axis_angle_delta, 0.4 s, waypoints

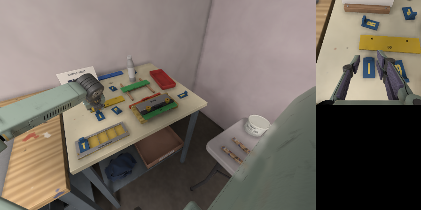R 811 -122 62, 57 -2 -82, -5 -100 -1, 41. Camera 221 -54 516, 58 -48 -66, -64 -77 0

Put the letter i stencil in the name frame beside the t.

position: 1.1 -0.2 -2.1; rotation: -0.86 -0.33 0.38 0.4
